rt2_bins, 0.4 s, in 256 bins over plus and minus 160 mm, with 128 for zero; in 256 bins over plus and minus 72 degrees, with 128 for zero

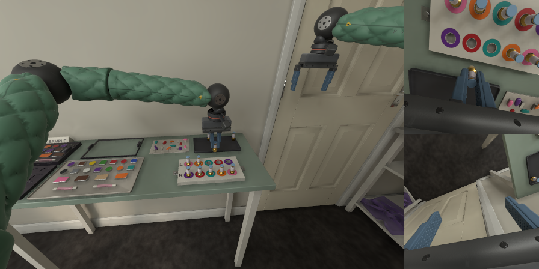R 801 -383 297, 0 0 -100, 0 100 0, 110. L 692 -15 78, 1 0 -100, -16 99 0, 14. Camera 153 3 434, 87 6 -49, 7 -100 0

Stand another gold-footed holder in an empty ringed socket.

0 129 128 128 128 128 128 0 99 143 115 128 128 128 234
